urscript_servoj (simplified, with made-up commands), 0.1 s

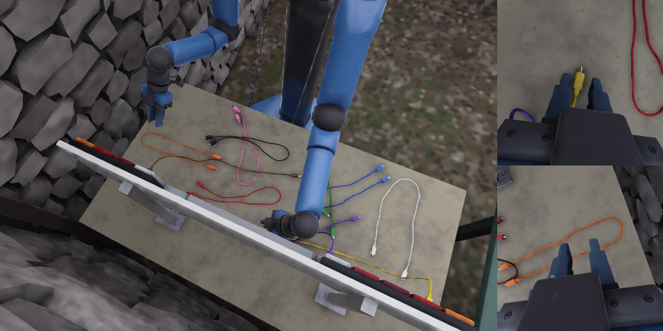R joints 1 0 119 1 -87 -1, 530 -219 155, 53 0 -85, 0 -100 0, 26. L joints 20 26 64 30 -89 -89, 600 288 45, 19 -46 -87, -93 -37 0, 26. Torso joints 683. Base. Camera 743 393 1042, -27 -26 -93, -59 81 -5
right: servoj([0.0123, -0.0019, 2.0755, 0.0098, -1.5175, -0.0102])
right: rq_move(185)
left: servoj([0.3521, 0.4546, 1.1121, 0.5220, -1.5506, -1.5488])
left: rq_move(183)
set_torso([0.683])
set_base([0.000, 0.000, 0.0000])

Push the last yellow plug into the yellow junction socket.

left: servoj([0.3494, 0.4737, 1.0285, 0.5242, -1.5049, -1.5963])
set_base([0.000, 0.000, -0.0001])
